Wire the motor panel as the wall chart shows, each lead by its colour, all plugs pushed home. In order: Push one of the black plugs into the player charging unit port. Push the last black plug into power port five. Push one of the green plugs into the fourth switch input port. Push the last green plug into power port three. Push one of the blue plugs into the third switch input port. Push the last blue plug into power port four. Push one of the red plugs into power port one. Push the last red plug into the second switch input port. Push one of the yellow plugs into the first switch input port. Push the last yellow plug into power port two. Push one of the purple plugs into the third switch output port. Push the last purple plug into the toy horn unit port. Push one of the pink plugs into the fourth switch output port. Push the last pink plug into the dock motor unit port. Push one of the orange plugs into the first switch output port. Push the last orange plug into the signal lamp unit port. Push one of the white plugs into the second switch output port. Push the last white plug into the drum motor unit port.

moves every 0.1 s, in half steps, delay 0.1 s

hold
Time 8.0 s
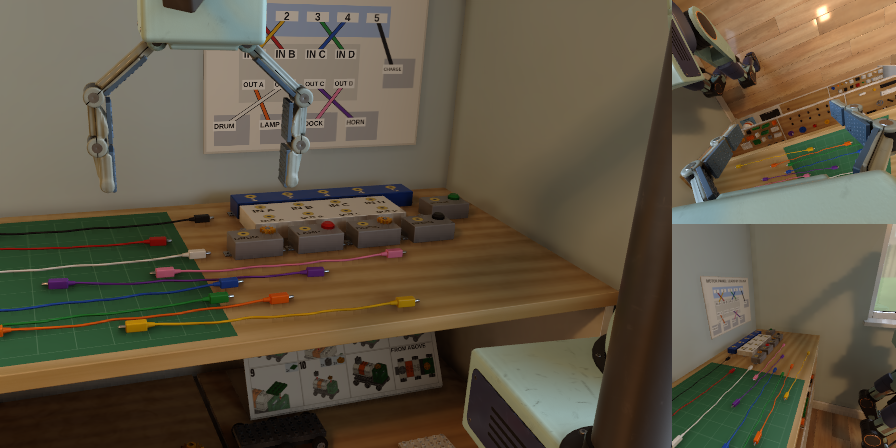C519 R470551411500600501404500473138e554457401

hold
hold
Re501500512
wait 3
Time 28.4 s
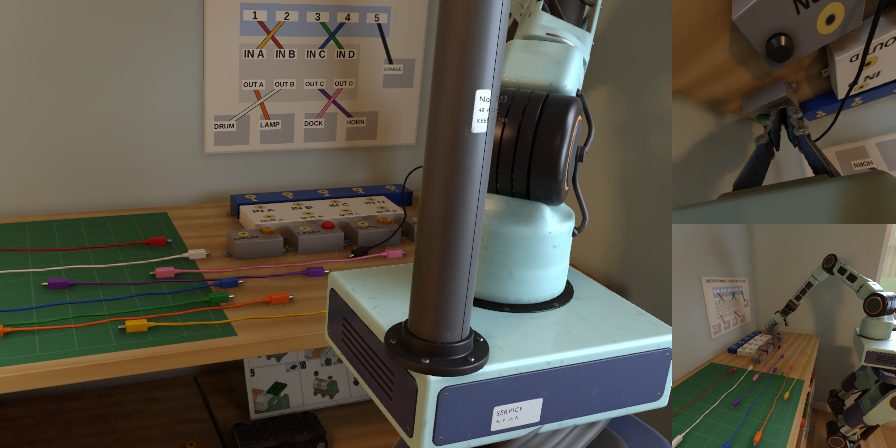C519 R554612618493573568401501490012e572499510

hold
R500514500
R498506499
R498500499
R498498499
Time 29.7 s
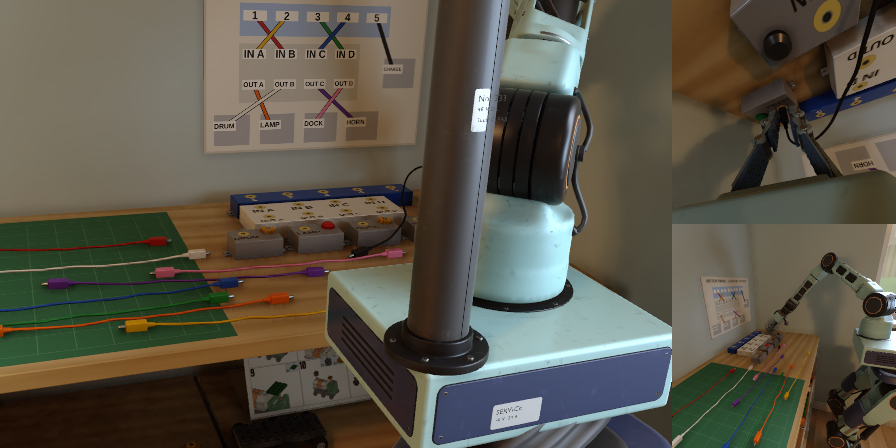C519 R554611618493574567401500490024e569497510

R500500500
R501498498
R501496496
R502490494
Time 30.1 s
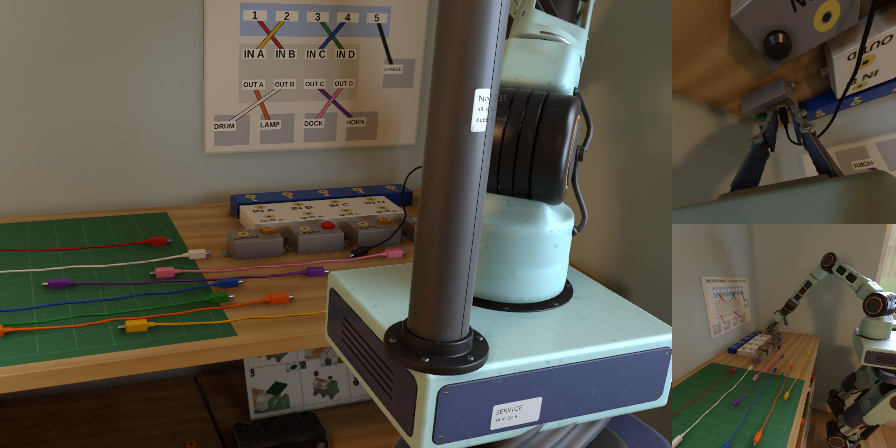C519 R554611618493574567401500490024e569497509

R501482488
R503472482
R504464478496502499500
R503460476492506500500
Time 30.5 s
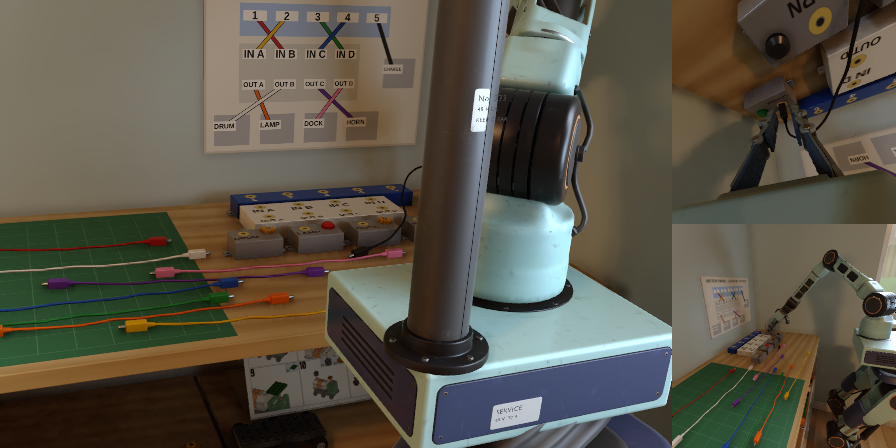C519 R554606615493574567401500490024e567491506

R498460477490510499500
R502462480485514500500
R501464482484518500500
R497462482479522500500e361492490
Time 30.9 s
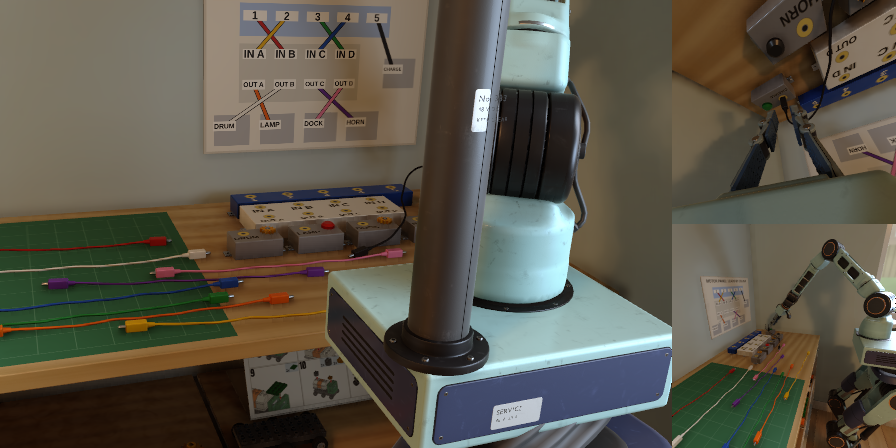C519 R555598610498580560400500498024e544482502

R495466480475528501522e376506492
R491476475473530501500
R482484468473528501500
R477492464472528503500
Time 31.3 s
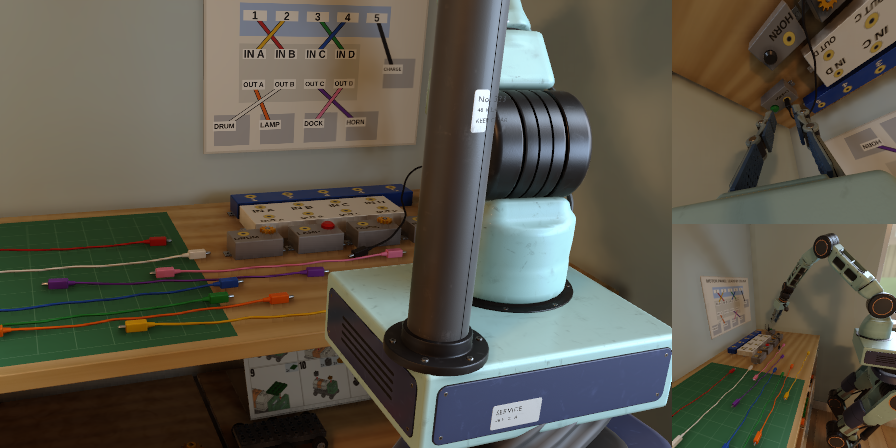C519 R553592604507589544402499518043e523484501

R473498461472528505500
R471502461473528507500
R470502460475528508500
R468502458475528509500
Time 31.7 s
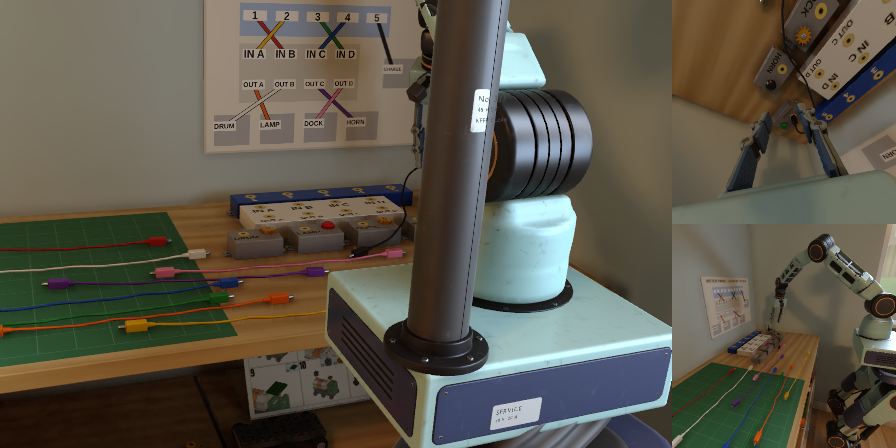C519 R547591596510597524407500538046e515489502

R470500460476526512500
R470502460475526514500
R470502460477528514500
R468500460477528516500
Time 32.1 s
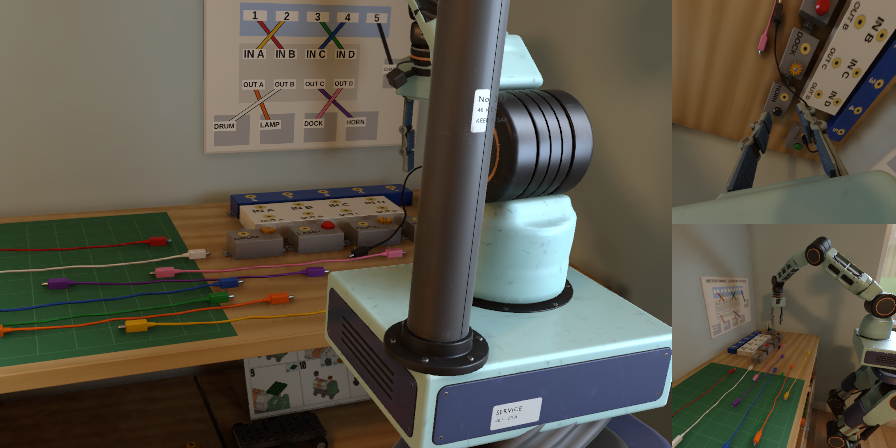C519 R540591587504600505417500556046e515491504

R468500460479526517500
R470502460481526517500
R468500460480526519500
R470498460481526522500
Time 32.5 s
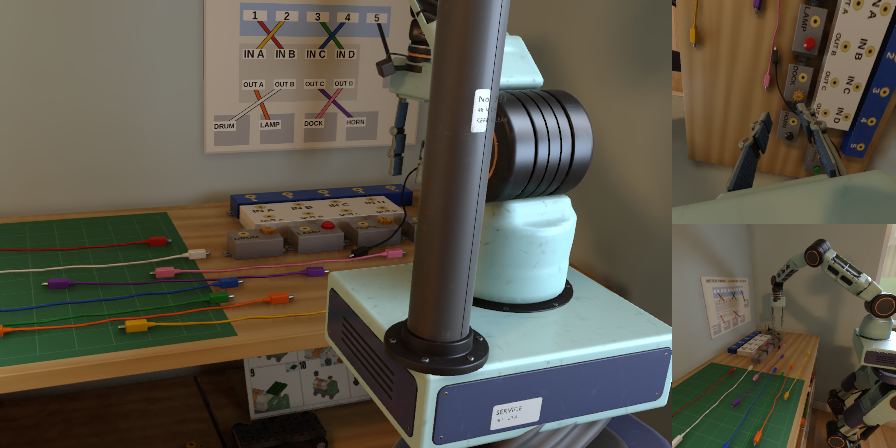C519 R533591578491599490431501572046e517492505

R469500462483528522500
R470504465483528522500e512500503
R475508470485526523500
R480518476487526523500
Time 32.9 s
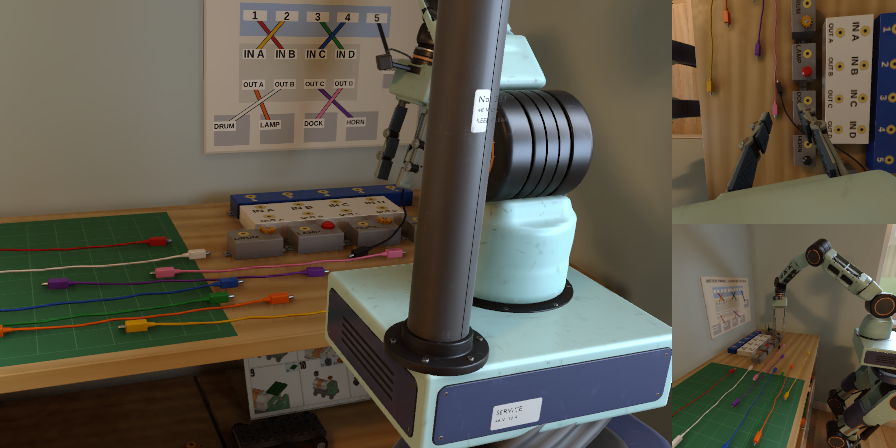C519 R526592570471594482448500585046e520491506

R483524481487526523500
R488530484489528526500
R491534489491528526500
R492536492494524523500
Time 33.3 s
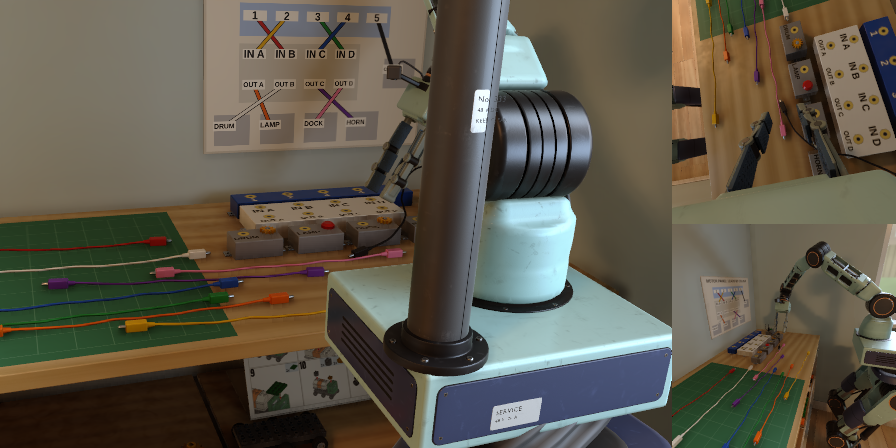C519 R523597566451585482467500594046e527493509

R491538493494522521500
R493536494495520517500
R495534495498516514500
R497526495499510510500
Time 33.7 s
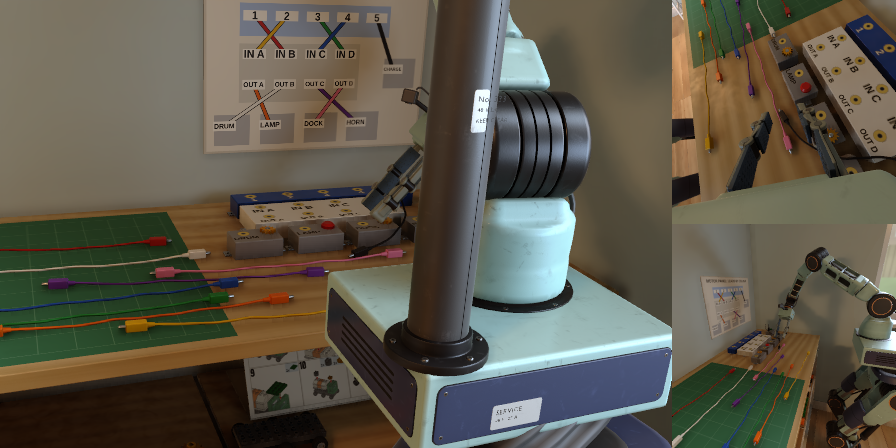C519 R521606564436576488482500598046e532497513

R497518495
R499510498499502502500
R498504499
hold
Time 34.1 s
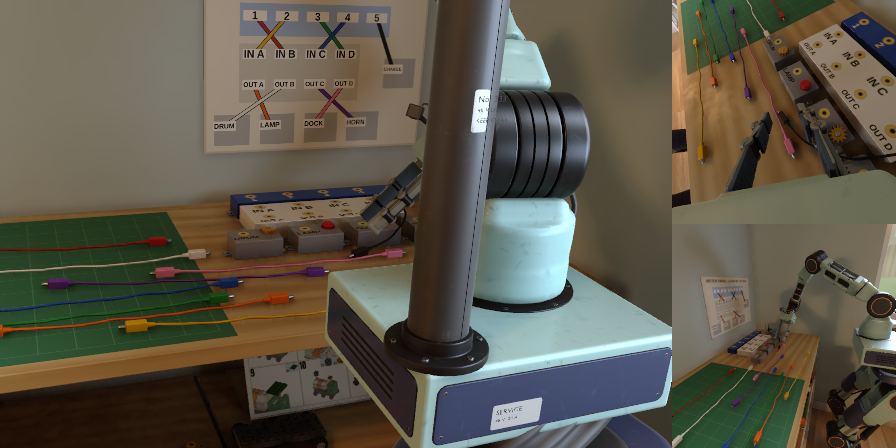C519 R521609563433573490486500599046e533499514

hold
R498502499501498498485
R498504499501496496500
R495508496502492492500
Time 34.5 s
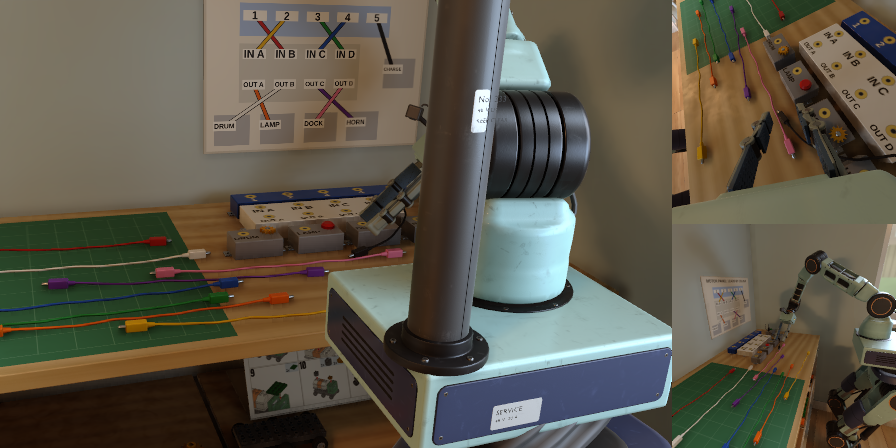C519 R520610563434574489484500599034e533499514

R493512494502488486500
R489518495503484482500
R485522494506482479500
R488526492505484481500e455504491
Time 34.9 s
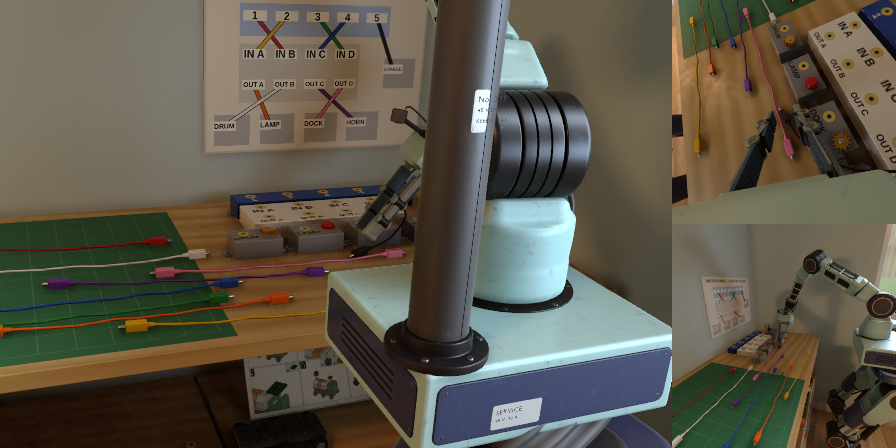C519 R518613562445582485473500596031e526499513

R490524493504488487500
R493522496502492492500
R496518499
R498510499
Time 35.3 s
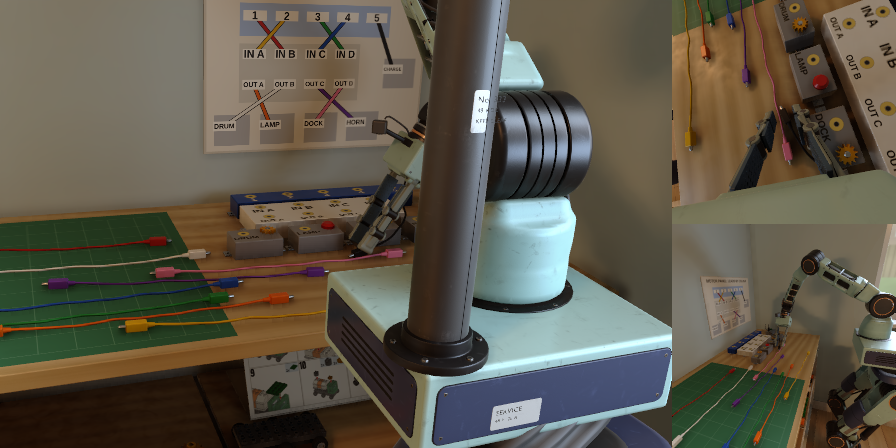C519 R516618561452586483467500594031e521501513

R500504500
hold
R500500500501500498481
hold
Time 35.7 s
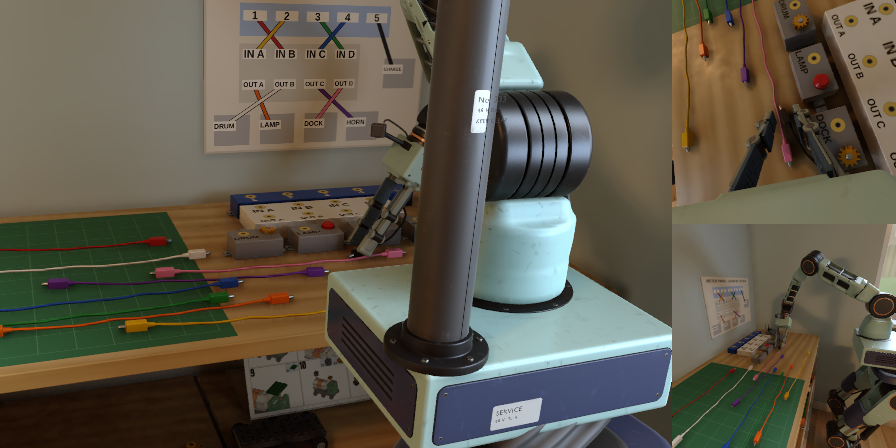C519 R516619561452586483467500594031e521501513

R500500500500500500500
hold
hold
hold
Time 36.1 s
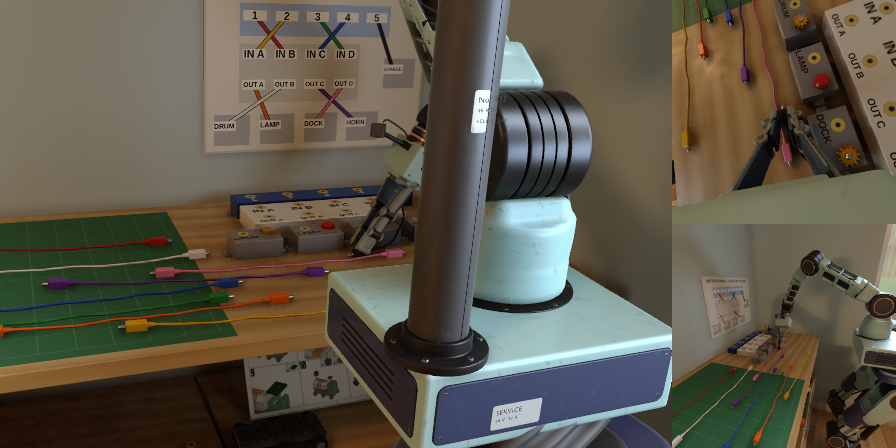C519 R516619561452586483467500594013e521501513

R500500500499500502500
R502502501497500512500
R503504503492500521500
R506506502491500525500
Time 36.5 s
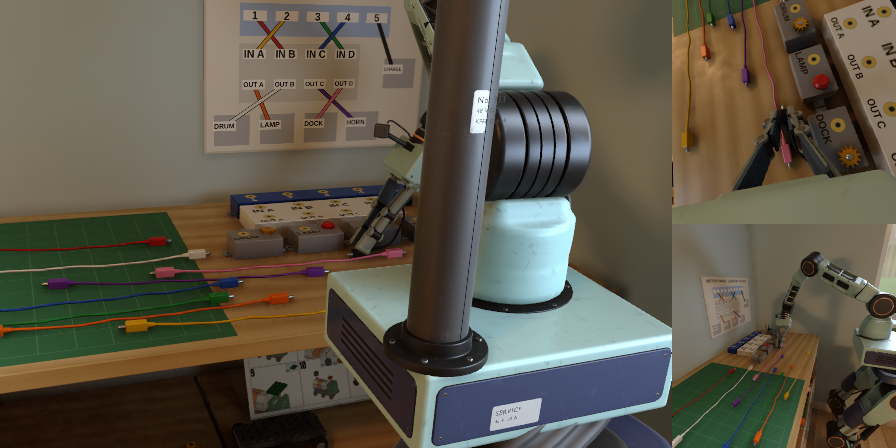C519 R517619561446582480467501594013e525504516

R505506504493500525500
R504506501496500515500
R502510501
R498512499
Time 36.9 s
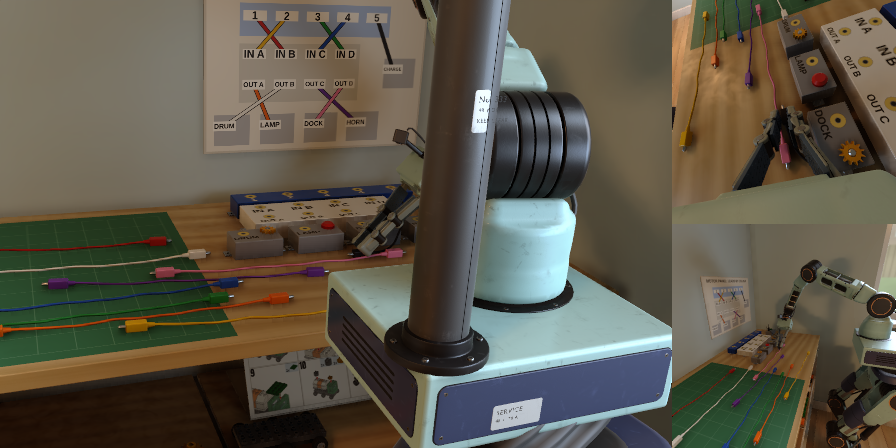C519 R518620561436574477467500594013e532509519

R498514499
hold
R498510499500500500493
R498510499500500500493
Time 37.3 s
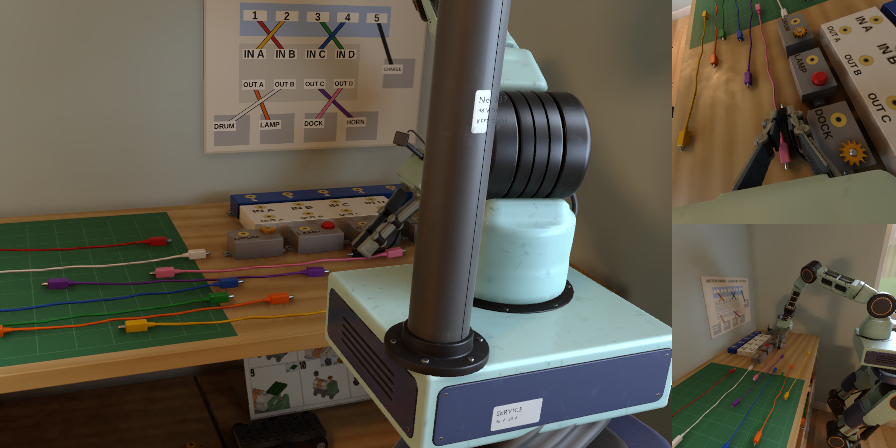C519 R518621561436573477467500594013e532510520

R498510499501500498494
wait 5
R498508499
R498506499
R498500499
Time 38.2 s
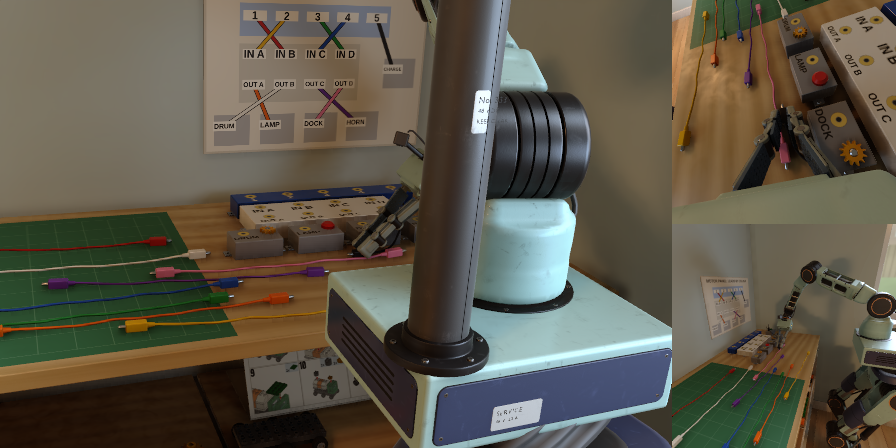C519 R518621561436574477467500594012e532510520

R496490499
R494476498501498496500
R494460500502494492500
R493452502503490488500
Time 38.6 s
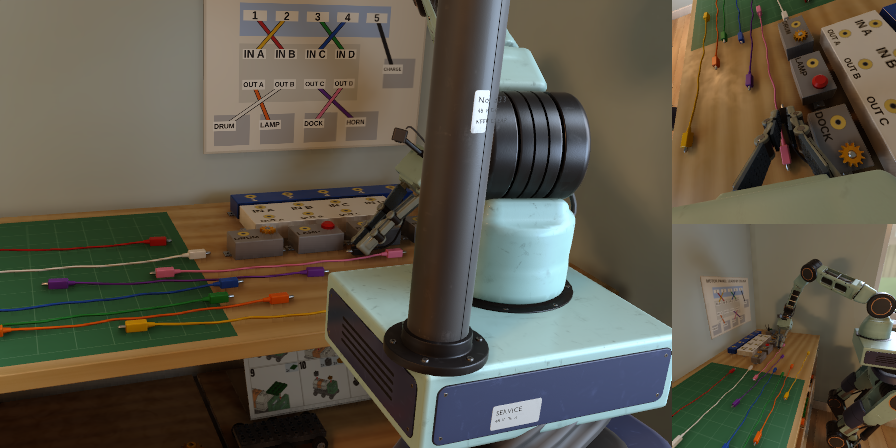C519 R517617561438575477466500594012e530505517

R493448504507488483500e462460473
R492446508510484478500
R491446510511480476500
R496454515511478474500
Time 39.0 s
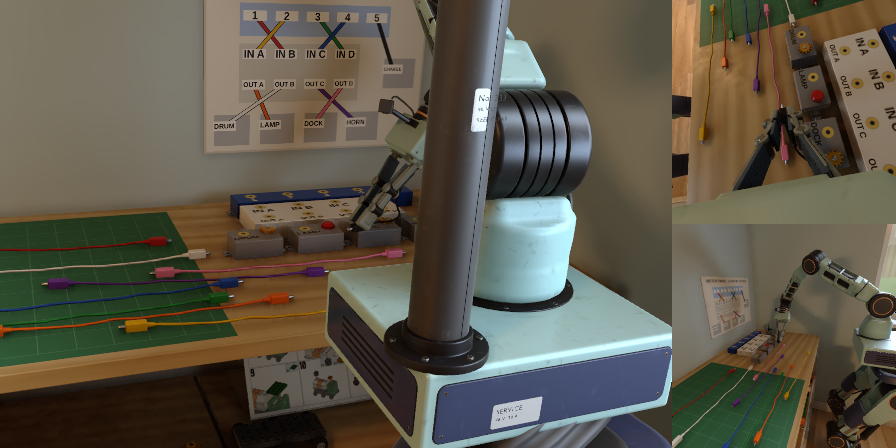C519 R515605563452584477456500590012e521496510

R500464523513480475500
R505474533515480475500
R512484541517478476500
R516494548517478476500
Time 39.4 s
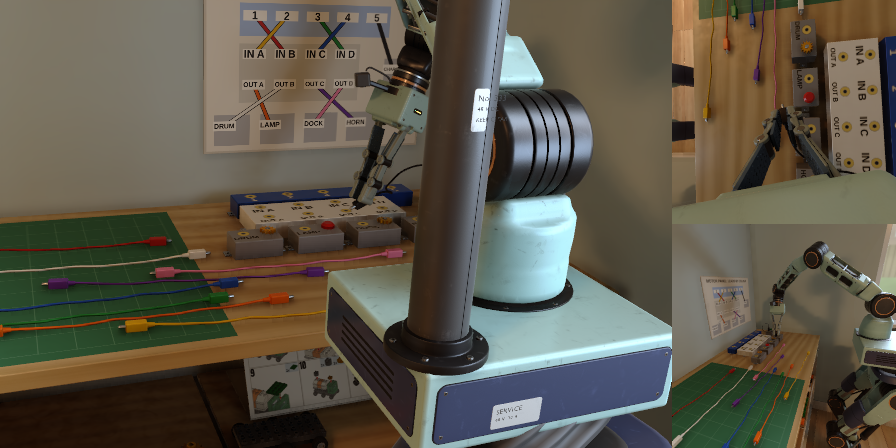C519 R516598569472594480442500581012e514494506

R518500553519480476500
R520502555521480477500
R519502557523478477500
R519502557522478479500
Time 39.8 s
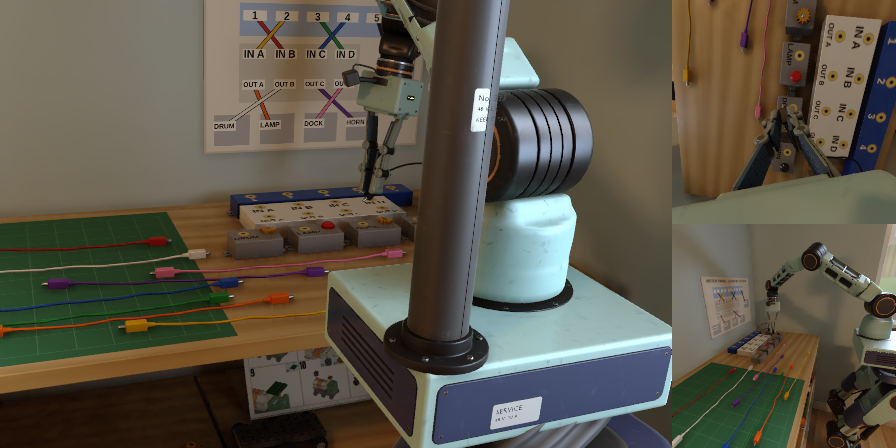C519 R520597581492599491429501571012e510497506

R519502557524480480500
R518504555526480482500e474508491
R518506553526480482500
R517510552526478482500
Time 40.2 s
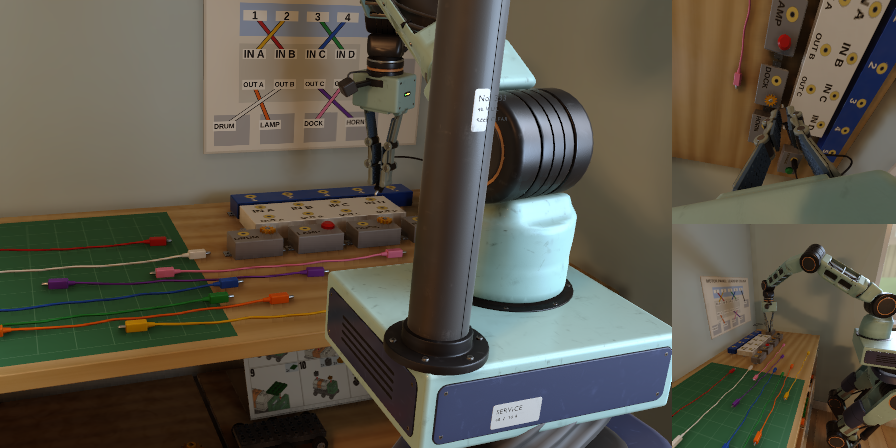C519 R524598593507599509419500558012e505499505

R515514550525478484500
R514518547527480485500
R512518547528480487500
R510516546530478488500
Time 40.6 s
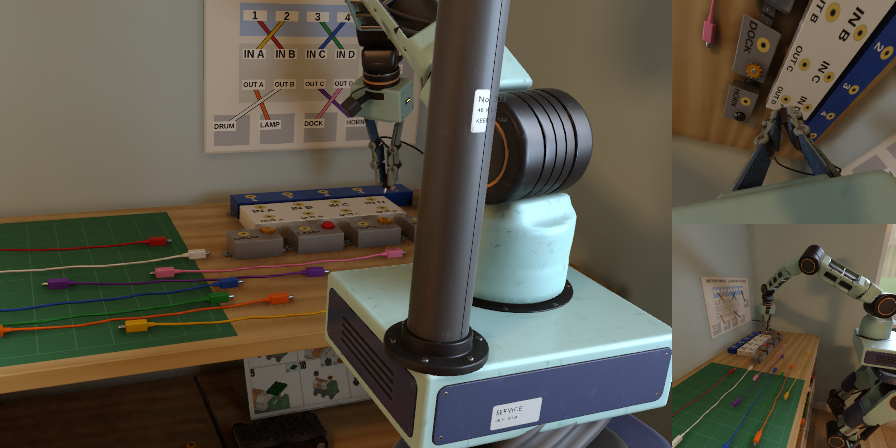C519 R528601604516594529411501545012e502500504

R508514546530478488500
R508510546530480490500
R508506546527480491500
R507506548527480493500
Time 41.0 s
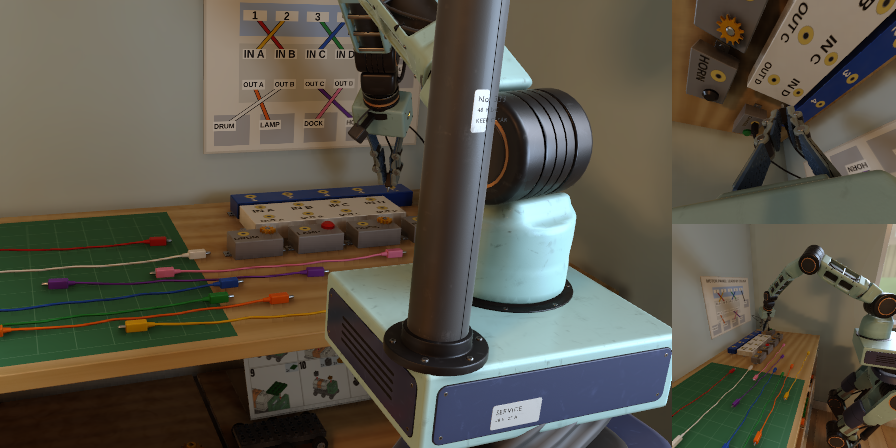C519 R529604615517584552404501530012e504499505

R509506550526482495500
R509504550519486497500
R508506552515490498500
R507508548510494501500
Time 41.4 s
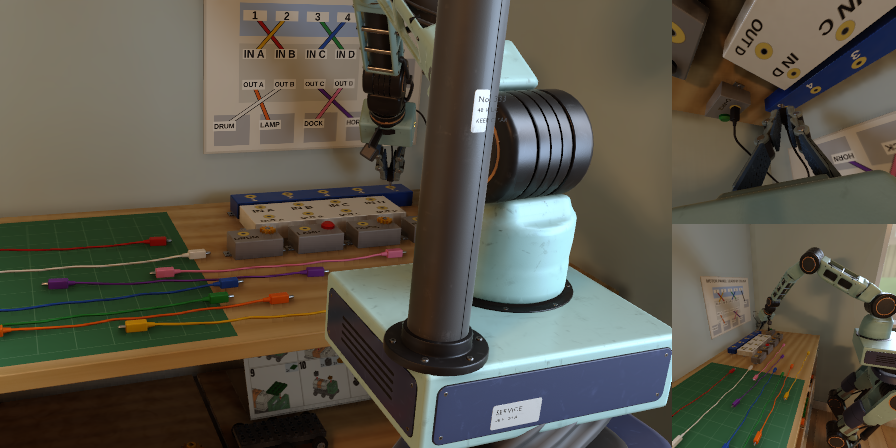C519 R531605626513573567402501518012e513501510

R507506541506496502500
R506504529
R501502519
R502502509
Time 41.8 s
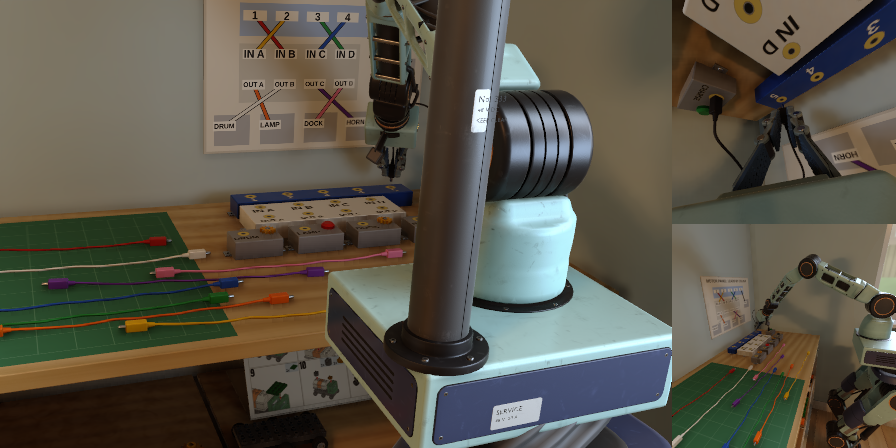C519 R532606634511571570401500515012e516506514

R501498504
hold
R500500500
hold
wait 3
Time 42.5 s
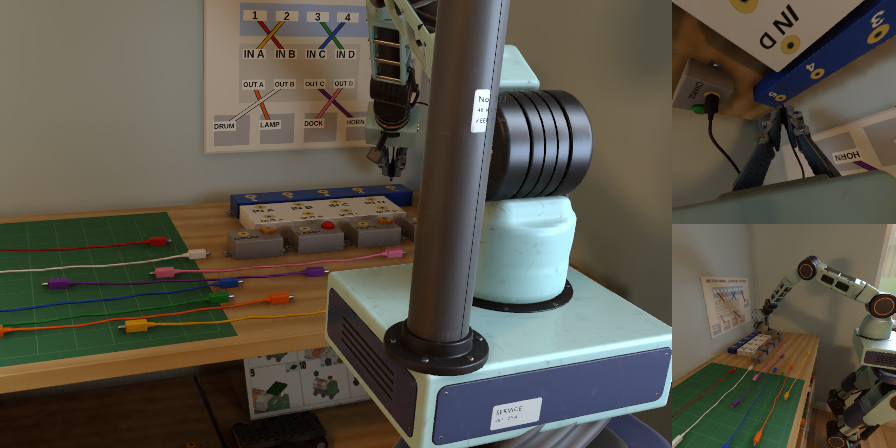C519 R532606635511571570401500515012e516506514

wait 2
R501504498
R501508498
R500510500
R500512500
R500514500
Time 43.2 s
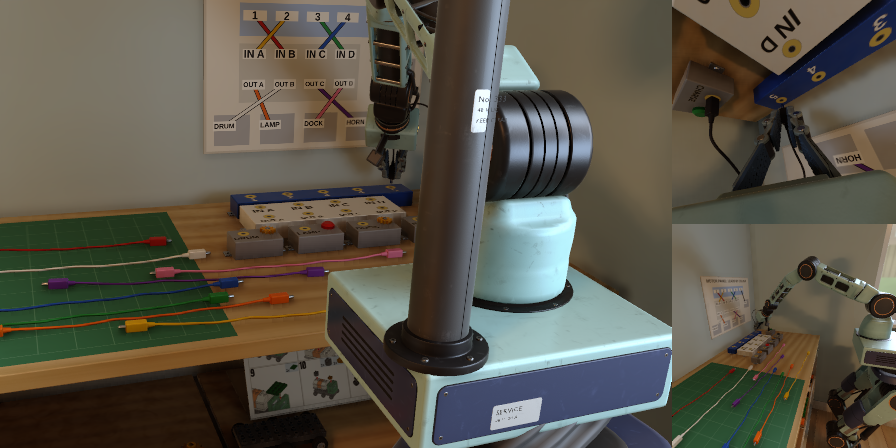C519 R532608635511571570401500515012e516507515

R500514500
R501512502
R502512501
R502516501
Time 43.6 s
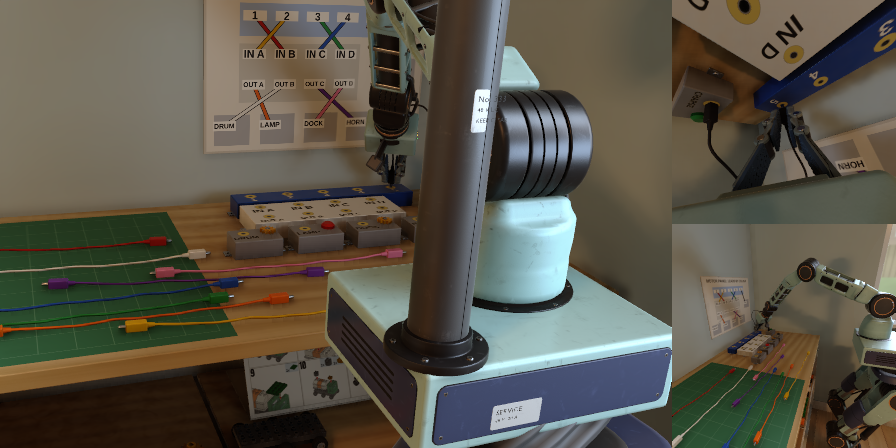C519 R532610635511571570401500515012e517508516

R500520500
R501526502
R501528502498500499500
R501530502
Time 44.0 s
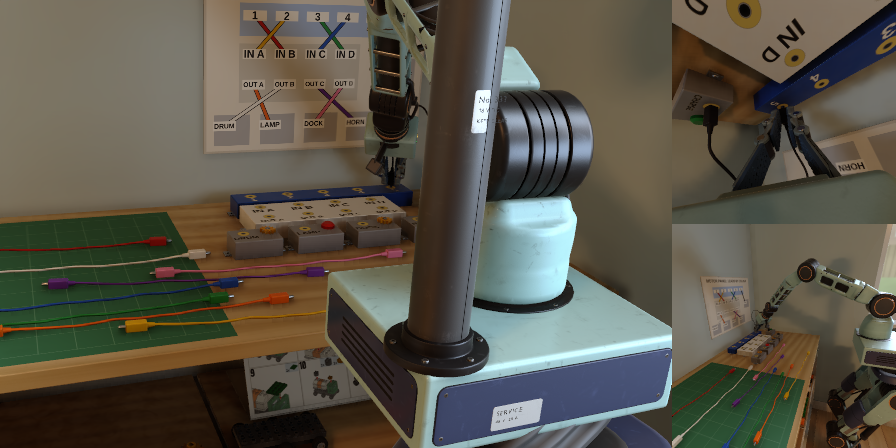C519 R532611635511570571401500515012e517509516

R502530501
R502524501
hold
hold
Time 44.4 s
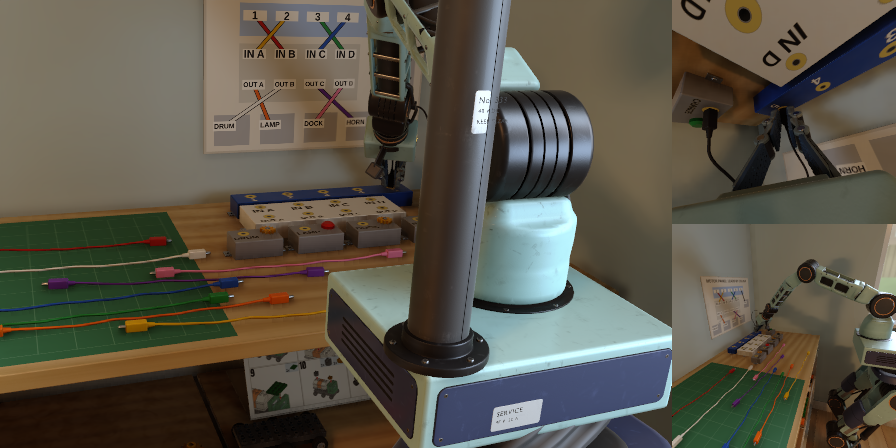C519 R532612635511569571401500515012e517510516

R500516500
R500506500
R501502498
R501498498
hold
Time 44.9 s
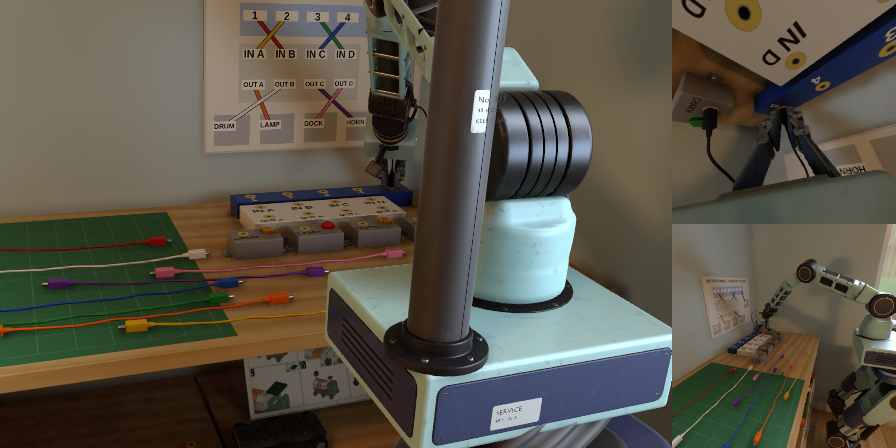C519 R532612635511570570401500515012e517509516

hold
R501498498498500499512
hold
R501498498500500500500
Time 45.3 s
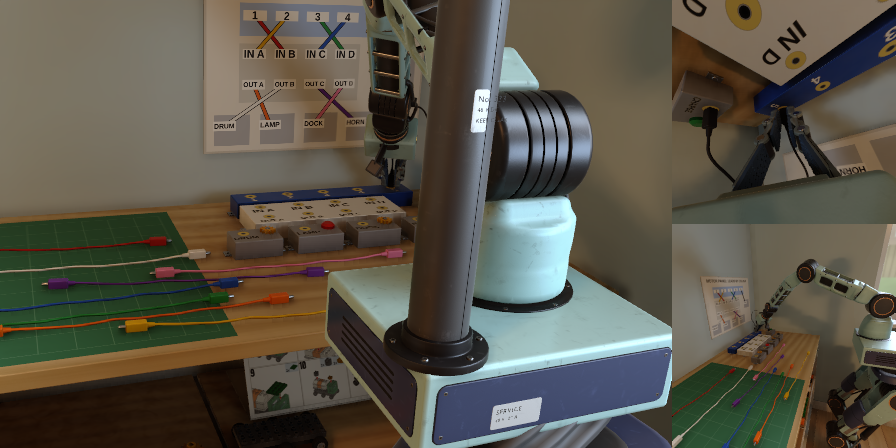C519 R532612635511571570401501515019e516509516

hold
hold
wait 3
R499496498
R498490493
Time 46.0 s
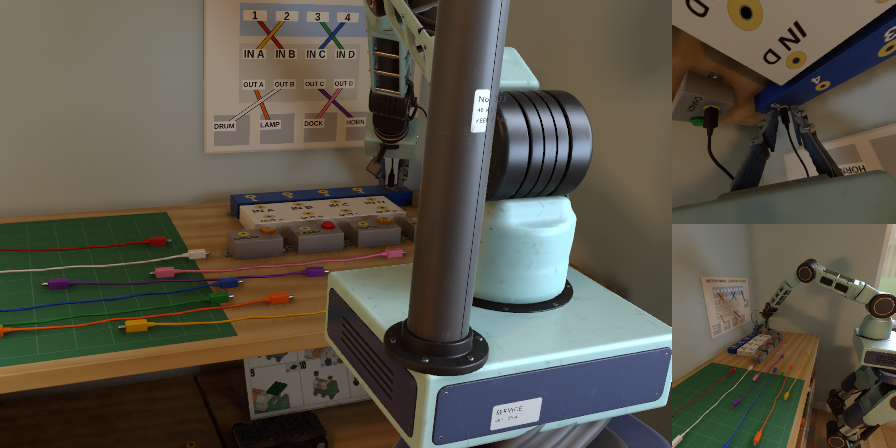C519 R532611635511571570401500515024e517509516

R499482489
R497474482
R496464478498496501500
R495454474496494501500
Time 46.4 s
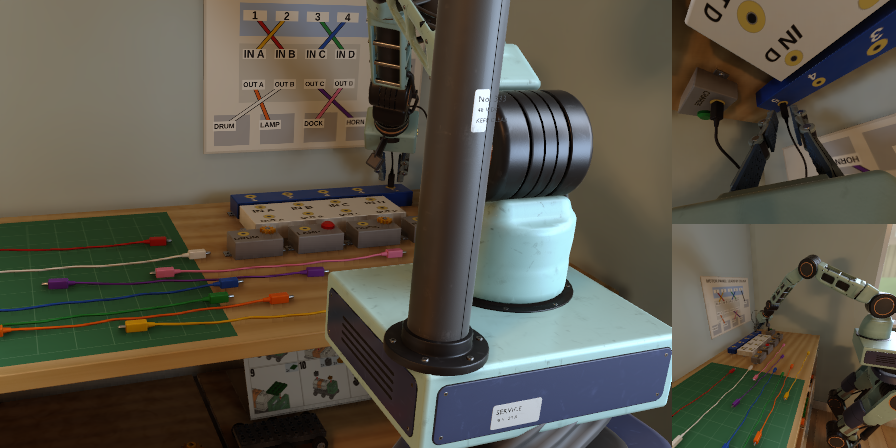C519 R531606631510571570401500514024e517502513

R498450470492490500500
R493450467487484501500
R494452461483478501500
R488462453481474501500
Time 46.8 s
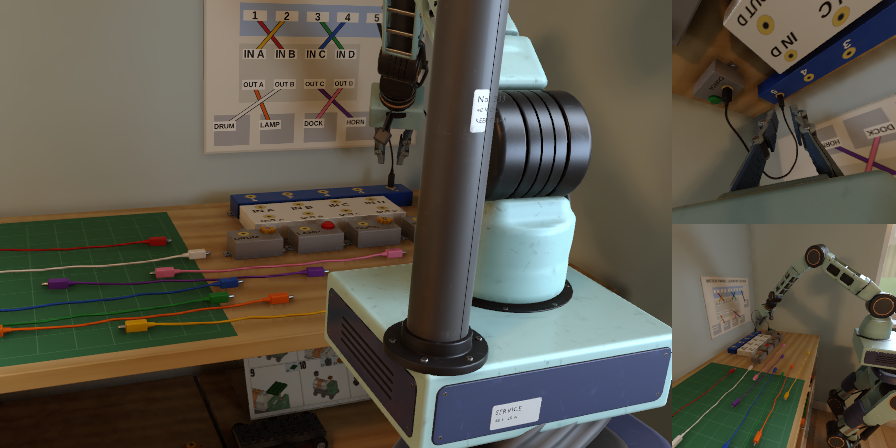C519 R530595623502577564400501503024e524490507

R485474442479472500522
R483484433478470498500
R483494429478470498500
R479500426476470495500
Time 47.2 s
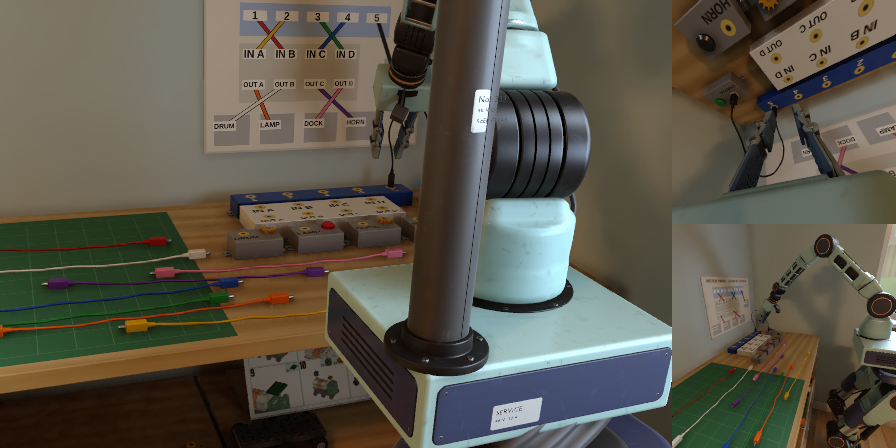C519 R526591609490586551402500481043e533481501

R478502421477470494500e506478479
R479502419477470494500e502480478
R479502419479468494500e500482479
R481502420479470492500e495484480
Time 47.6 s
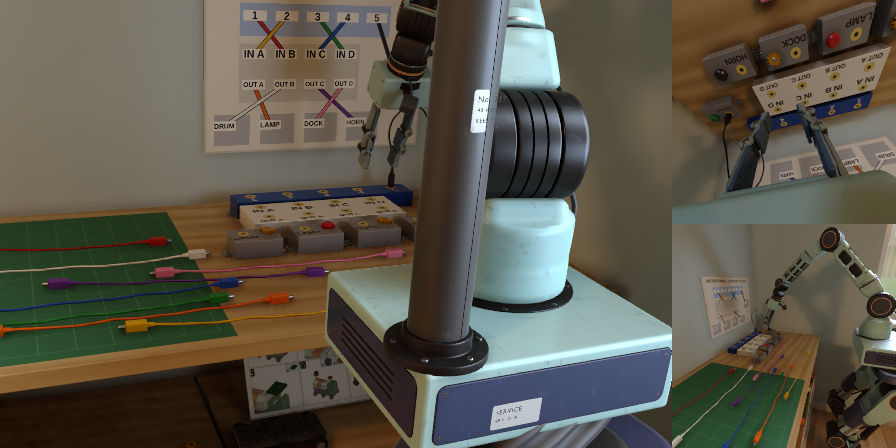C519 R522591592485593533409500458046e534476495

R480502422480470490500
R479502419478470488500
R480502422481470486500
R480502422481470486500
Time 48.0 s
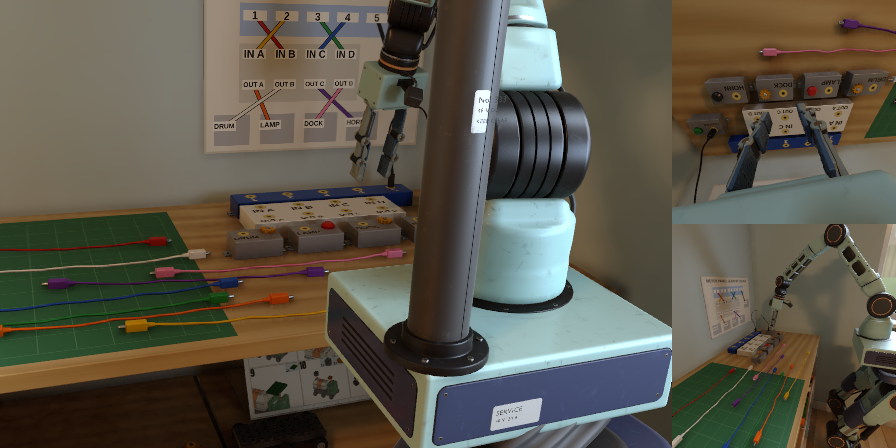C519 R517591575488598517421501439046e532473490

R481502420481470486500
R481502420483470485500
R480500424484470483500
R477500425484470483500
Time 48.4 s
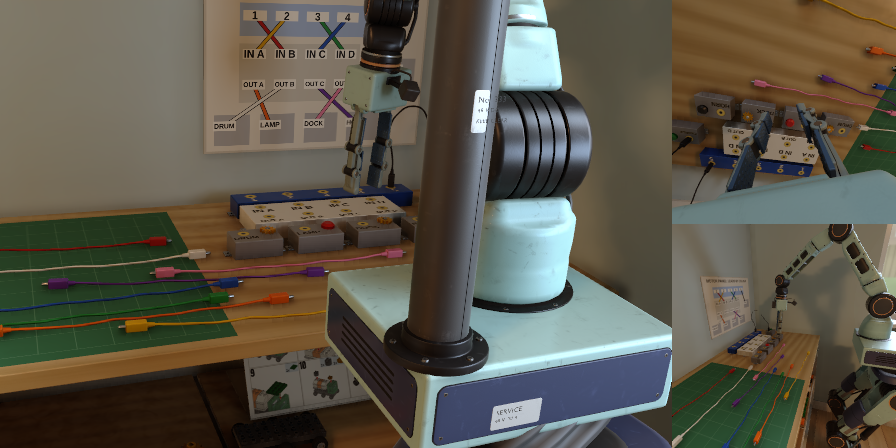C519 R513591557497600503437500422046e528470485

R472502428486472482500
R466502435488472482500
R455504444489470480500
R447506452489470480500
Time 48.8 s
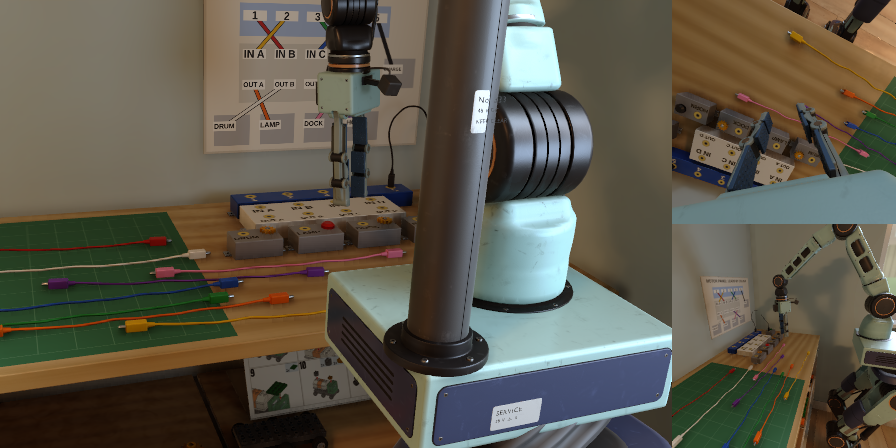C519 R505591542511599495456501410046e521468480

R439506458491472481500
R434504463491470479500
R429506466494470478500
R428506469495470480500
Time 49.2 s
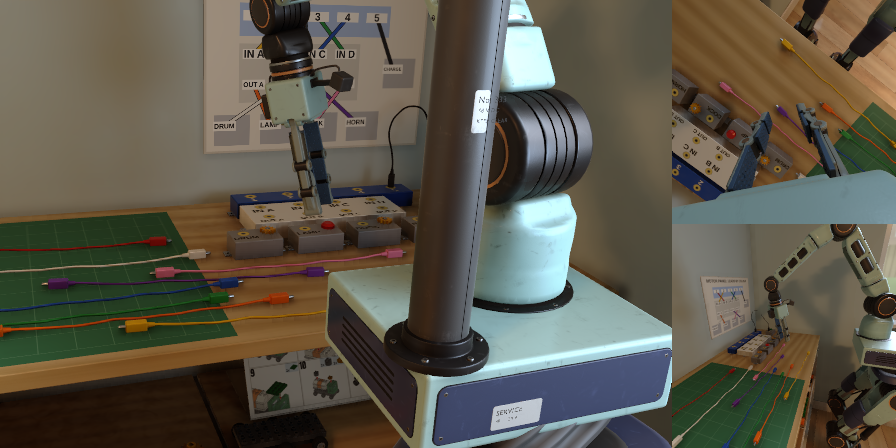C519 R491593534528596494477500403046e510473480

R428506469495470480500
R430506468498472479500
R432508469500472479500
R432510467500470479500
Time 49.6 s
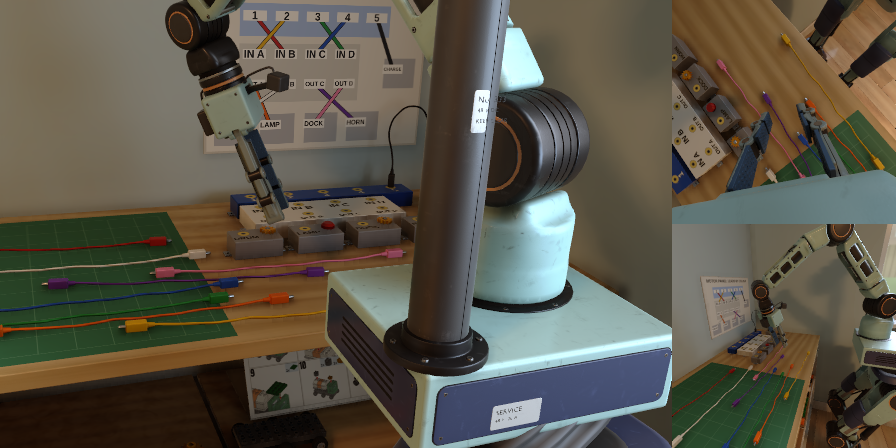C519 R475594527544590500500500400046e496479479

R437514464502470478500
R446520462504470478500
R457524461503470480500
R462530458505470481500
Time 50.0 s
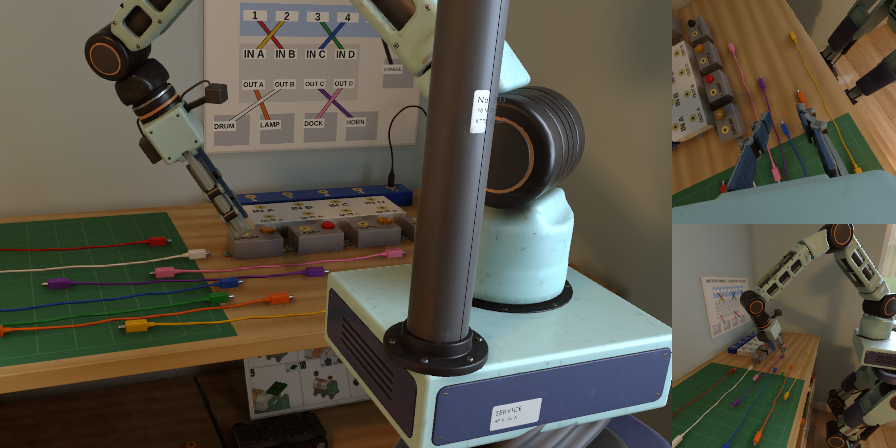C519 R463598519557581513523500403046e483488474

R466534459507472481500
R470534458507472481500
R473532461506476485500
R477528464505482489500
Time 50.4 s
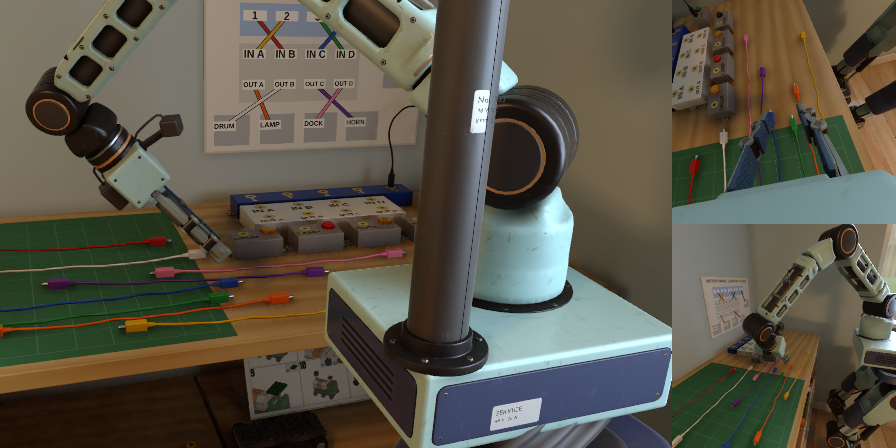C519 R456605510563572530542500409046e472496466

R483522472504488493500
R486516482501494496500
R493510490501496498500
R497506495
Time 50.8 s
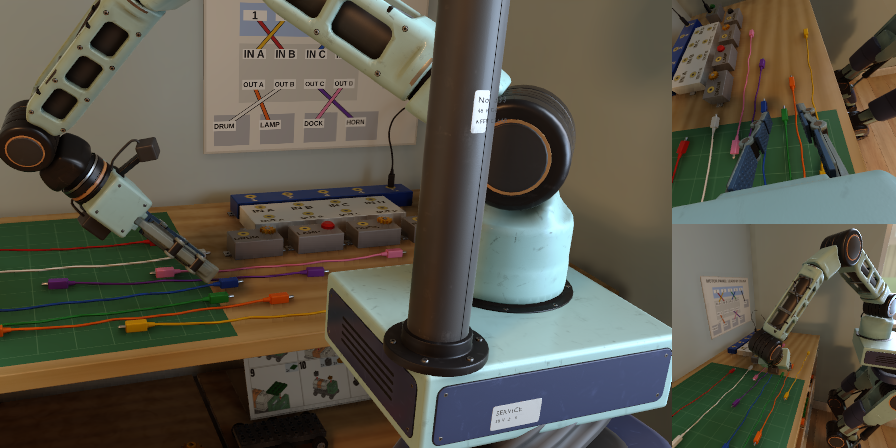C519 R453609505564568535548500412046e468500462

R499502498
hold
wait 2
R501502502500502500481
R505508504
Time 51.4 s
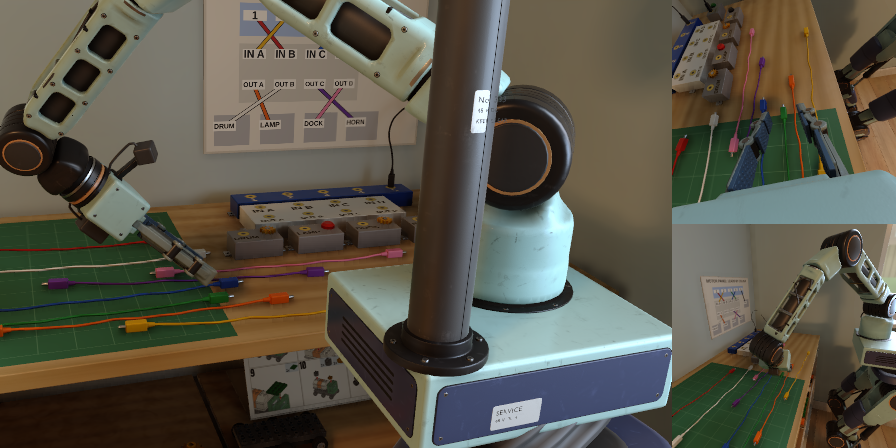C519 R452609505564568535548500412046e468501462

R512520510500506500500
R518530517500510500500e492520512
R519538520499512502500
R517542515499510502500
